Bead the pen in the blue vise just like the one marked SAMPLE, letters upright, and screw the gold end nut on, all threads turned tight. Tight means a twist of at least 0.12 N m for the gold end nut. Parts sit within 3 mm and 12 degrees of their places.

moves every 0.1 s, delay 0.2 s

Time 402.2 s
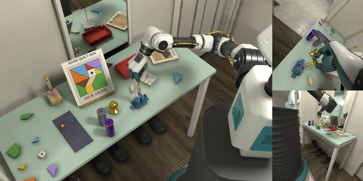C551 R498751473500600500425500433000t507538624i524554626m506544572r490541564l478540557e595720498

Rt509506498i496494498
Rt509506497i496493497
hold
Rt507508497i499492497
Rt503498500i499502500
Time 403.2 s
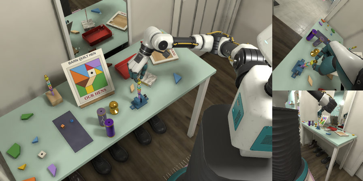C551 R499751473500600500425500433008t515530624i516562626m506544572r490541564l478540557e595720498

Rt491507500i509494500
Rt497507500i503493499
Rt503508499i497492498
Rt507509499i495491498
Rt508505500i496494499
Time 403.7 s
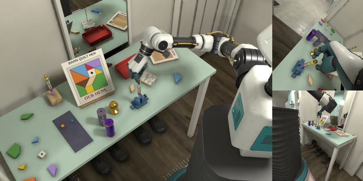C551 R499751473500600500425500433000t504537624i527555626m506544572r490541564l478540557e595720498

Ri497495499
Rt507504499i497495498
Rt507505498i496495497
Rt508505498i496495497
Rt509505498i496495497
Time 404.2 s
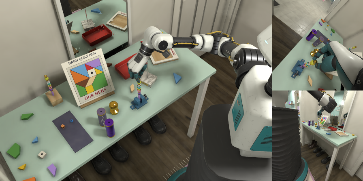C551 R498751473500600500425500433000t507537624i523555626m506544572r490541564l478540557e595720498

Rt509506498i496494498
Rt509507498
hold
Rt504499500i499501500
Rt502496500i499503500
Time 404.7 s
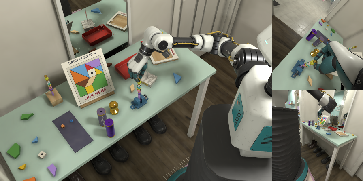C551 R498751473500600500425500433001t513534624i516558626m506544572r490541564l478540557e595720498

Rt502495500i499505500
Rt498497500i502503500
Rt493499500i507501500
Rt488503500i510497500
Rt488506500i510495500
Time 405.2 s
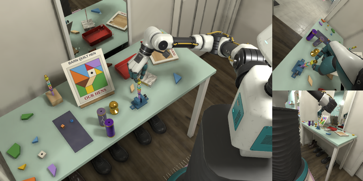C551 R499751473500600500425500433008t515530624i517562626m506544572r490541564l478540557e595720498

Rt494507499i505494499
Rt501508499i499492498
Rt507509499i496491498
Rt507508499i495491498
Rt507504500i497495499
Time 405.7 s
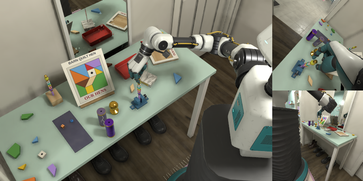C551 R499751473500600500425500433000t504538624i526554625m506544572r490541564l478540557e595720498

Rt507504499i497495498
Rt508504499i497495498
Rt508504498i496495497
Rt509505498i496495497
Rt509506498i496494497
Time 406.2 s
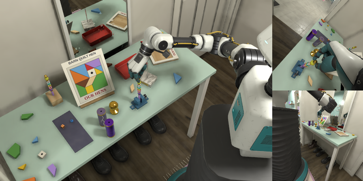C551 R498751473500600500425500433000t507537624i523555626m506544572r490541564l478540557e595720498

Rt509507498i497493498
hold
hold
Rt503497500i499502500
Rt503495500i499505500
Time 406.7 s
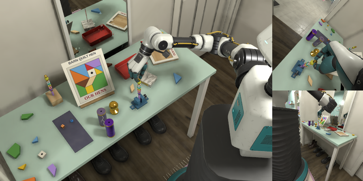C551 R498751473500600500425500433001t513534624i517558626m506544572r490541564l478540557e595720498

Rt501495500
Rt495498500i504502500
Rt490502500i509498500
Rt488505500i511495500
Rt492507499i508494499
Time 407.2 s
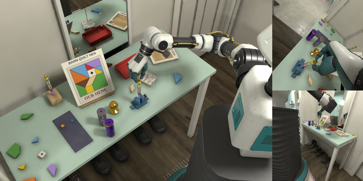C551 R499751473500600500425500433008t511530624i520562626m506544572r490541564l478540557e595720498

Rt498507500i502493499
Rt505509499i497492498
Rt507509499i495491498
Rt507505499i496494498
Rt507504499i497495498
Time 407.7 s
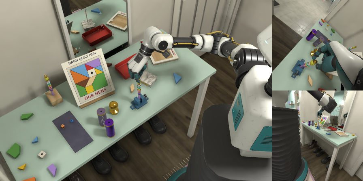C551 R499751473500600500425500433000t506539624i525554626m506544572r490541564l478540557e595720498

Ri497496498
Rt508504499i496495498
Rt509505498
Rt509505498i496495498
Rt509506497i496494497
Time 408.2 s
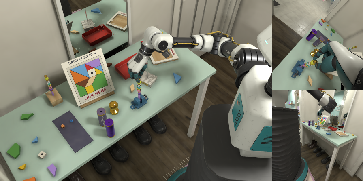C551 R498751473500600500425500433000t508536624i521556626m506544572r490541564l478540557e595720498

Rt509507497
hold
Rt503499500i499501500
Rt502496500i499504500
Rt501495500i499505500
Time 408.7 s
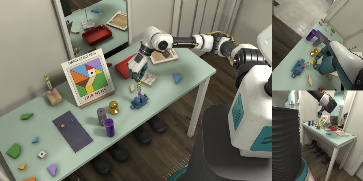C551 R498751473500600500425500433002t515534624i516558626m506544572r490541564l478540557e595720498

Rt497497500i502503500
Rt491500500i507500500
Rt488504500i511496500
Rt489506500i510494500
Rt495507500i504494499
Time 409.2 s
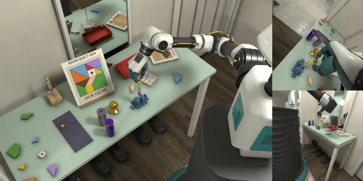C551 R499751473500600500425500433007t508531624i522561626m506544572r490541564l478540557e595720498

Rt502508500i498492499
Rt507509499i495491498
Rt509506500
Ri497495498
Rt507504499i497495498
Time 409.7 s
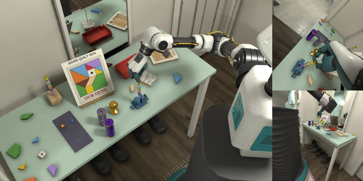C551 R498751473500600500425500433000t505539624i525554626m506544572r490541564l478540557e595720498

Rt508504499i497495498
Rt508504498i496495498
Rt509505498i496495497
Ri496494497
Rt509507497i497493497
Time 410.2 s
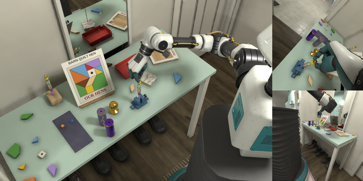C551 R498751473500600500425500433000t508536624i521556626m506544572r490541564l478540557e595720498

Ri498493498
Rt504499500i498501500
Rt503497500i499503500
Rt502495500i499505500
Rt500496500i501504500
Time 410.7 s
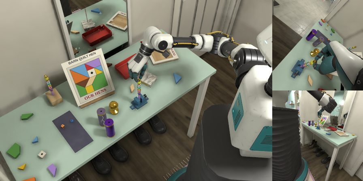C551 R498751473500600500425500433004t514533624i516559626m506544572r490541564l478540557e595720498

Rt494498500i506502500
Rt489503500i510498500
R503501502t488506500i511494500
Rt493507500i507493500
Rt500508500i501492499
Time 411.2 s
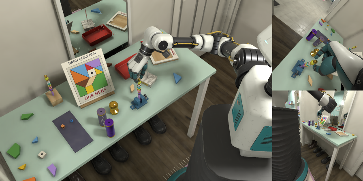C551 R499751473500600500425500433007t508531624i523561626m506544572r490541564l478540557e595720498

Rt506509499i496491498
Rt507509499i494491498
Rt507504499i496495498
Rt507504499
Rt508504499i497496498
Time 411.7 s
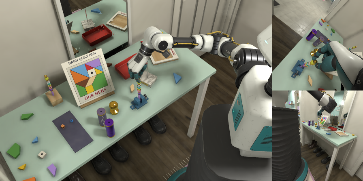C551 R499751473500600500425500433000t505539624i524554626m506544572r490541564l478540557e595720498

Rt508504499i496495498
Rt509505498i496495497
Rt509506498i496494497
Rt509507497i496493497
hold
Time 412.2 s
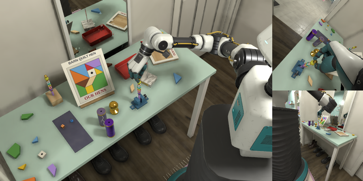C551 R498751473500600500425500433000t509536624i520557626m506544572r490541564l478540557e595720498

Ri499492498
Rt503498500i499502500
Rt502495500i499505500
Rt501495500
Rt496497500i504503500
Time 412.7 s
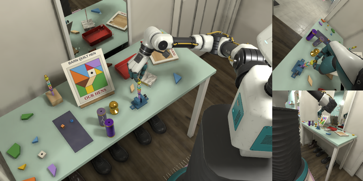C551 R498751473500600500425500433003t515533624i516559626m506544572r490541564l478540557e595720498

Rt491501500i509499500
Rt488505500i511496500
Rt491507500i509494500
Rt497507500i503493499
Rt504508499i498492498
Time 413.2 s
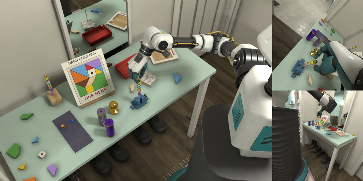C551 R499751473500600500425500433003t504533624i527559626m506544572r490541564l478540557e595720498

Rt507509499i495491498
Rt507505500
Rt506504500i496495499
Rt507504499
Ri496495497
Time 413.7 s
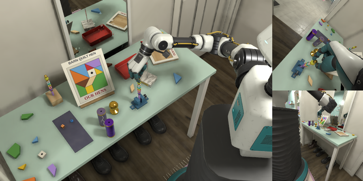C551 R498751473500600500425500433000t506538624i525554626m506544572r490541564l478540557e595720498

Rt508505498i496495497
Rt509506498i496495497
Rt509506498i496494498
Rt508507498
Rt508508498
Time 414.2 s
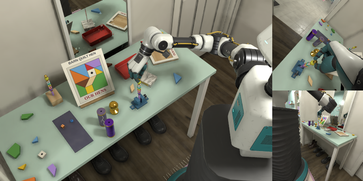C551 R498751473500600500425500433000t510535624i519557626m506544572r490541564l478540557e595720498

Rt504499500i499501500
Rt503496500i499504500
Rt502495499i499505499
Rt499496499i502503499
Rt493499500i507501500
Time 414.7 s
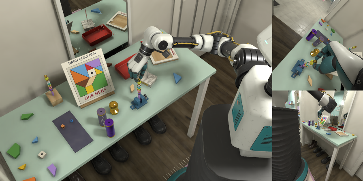C551 R498751473500600500425500433005t515532624i516560626m506544572r490541564l478540557e595720498

Rt489503500i511497500
Rt488506500i510494500
Rt494507500i505493500
Rt501508499i499493499
Rt507509499i496491498
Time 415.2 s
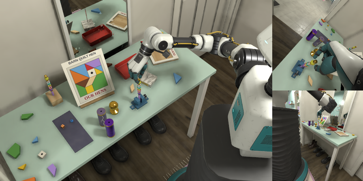C551 R499751473500600500425500433001t503534624i528557626m506544572r490541564l478540557e595720498

Rt507508499i495492498
Rt507504500i496495499
hold
Rt508504499i497496498
Rt508504498i496495497
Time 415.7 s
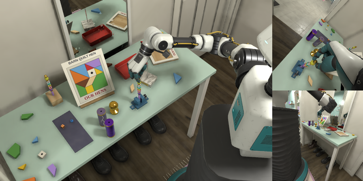C551 R499751473500600500425500433000t506538624i524554626m506544572r490541564l478540557e595720498

Rt509505498i496495497
Rt509506498i496494498
Rt508507498i497493498
Rt507508498
Rt507508497
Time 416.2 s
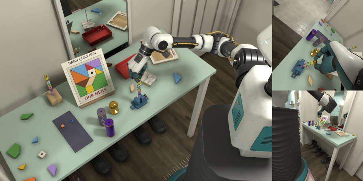C551 R498751473500600500425500433001t511535624i518558626m506544572r490541564l478540557e595720498

Rt503497500i499502500
Rt502495500i499505500
Rt500495500i500505500
Rt495498500i504502500
Rt490502500i509498500
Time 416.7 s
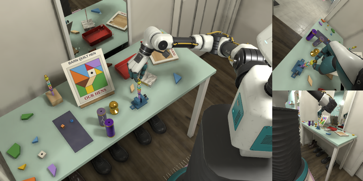C551 R498751473500600500425500433006t515531624i515561626m506544572r490541564l478540557e595720498

Rt488505500i511495500
Rt492507499i508494499
Rt499507500i502493499
Rt505508499i497492498
Rt507509499i495491498
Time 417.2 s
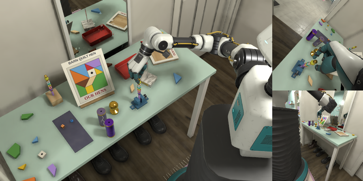C551 R499751473500600500425500433001t503535624i527557626m506544572r490541564l478540557e595720498

Rt507505499i496494498
Rt507504499i497495498
Ri497495498
Rt508504499i497495498
Rt508505498i496495497
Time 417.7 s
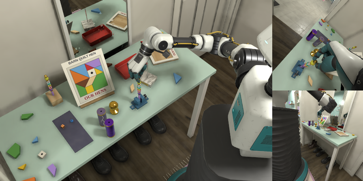C551 R498751473500600500425500433000t506538624i524554626m506544572r490541564l478540557e595720498

Rt509505498i496495497
Rt509506498i496494498
Rt508507498i497493498
Rt507508498
Rt504498500i499501500
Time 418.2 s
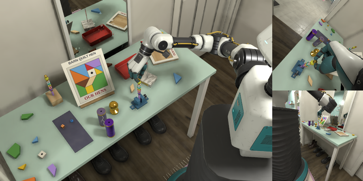C551 R498751473500600500425500433001t512535624i517558626m506544572r490541564l478540557e595720498

Rt503495500i499504500
Ri500505500
Rt497497500i503503500
Rt491500500i507500500
Rt488504500i511496500
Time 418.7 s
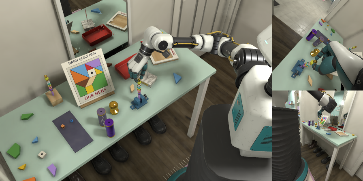C551 R499751473500600500425500433007t516530624i516562626m506544572r490541564l478540557e595720498

Rt489506500i510494500
Rt496507499i505494499
Rt502508499i498492498
Rt507509499i494491498
Rt508506500
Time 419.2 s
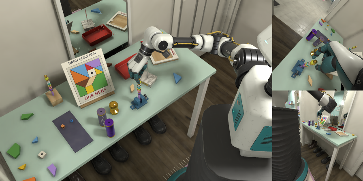C551 R499751473500600500425500433000t503536624i528556626m506544572r490541564l478540557e595720498

Ri497495499
Rt507504499i497495498
Rt508504499
Rt508504498i496495497
Rt509505498i496495497
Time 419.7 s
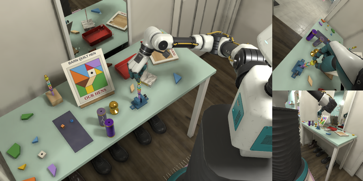C551 R498751473500600500425500433000t506538624i523555626m506544572r490541564l478540557e595720498

Rt509506498i496494497
Rt509507498
hold
Rt504499500i499500500
Rt503497500i499503500
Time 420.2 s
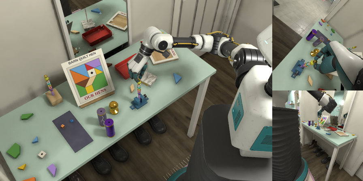C551 R498751473500600500425500433001t513535624i517558626m506544572r490541564l478540557e595720498

Rt502495500i498505500
Rt499496500i500504500
Rt493499500i505501500
Rt489503500i510497500
Rt488506500i511495500
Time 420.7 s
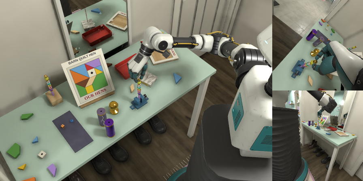C551 R499751473500600500425500433008t515530624i516562626m506544572r490541564l478540557e595720498

Rt493507499i507494499
Rt500508499i501493499
Rt506509499i496491498
Rt508508499i495491498
Rt507504500i496495499
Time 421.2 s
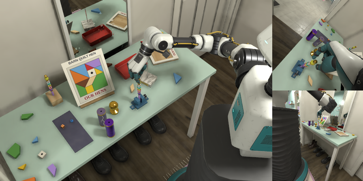C551 R498751473500600500425500433000t504538624i527555625m506544572r490541564l478540557e595720498

Rt507504499
Rt508504499i497496498
Ri496495497
Rt509505498i496495497
Rt509505498i496494498
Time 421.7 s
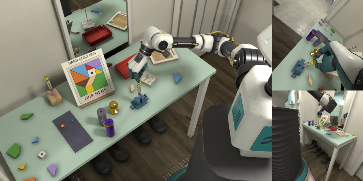C551 R498751473500600500425500433000t507537624i522555626m506544572r490541564l478540557e595720498

Rt509506498i496493498
Rt508507498
hold
Rt504498500i500502500
Rt503495500i499505500
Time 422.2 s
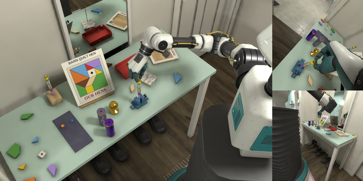C551 R498751473500600500425500433001t513535624i516558626m506544572r490541564l478540557e595720498

Ri500505499
Rt496497499i503503499
Rt491501500i509499500
Rt488505500i511496501
Rt491507500i509494500
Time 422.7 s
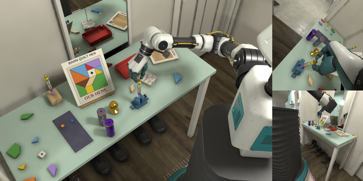C551 R499751473500600500425500433008t512530624i519562626m506544572r490541564l478540557e595720498

R503501502t497507499i503493499
Rt503508499i497492498
Rt507508499i495491498
Rt508505500i496494499
hold
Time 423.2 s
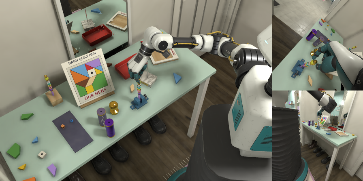C551 R498751473500600500425500433000t505539624i525554625m506544572r490541564l478540557e595720498

Rt507504499i497495498
Rt507504499i496495498
Rt509504498i496495497
Rt509505498i496494497
Rt509506498i496494497
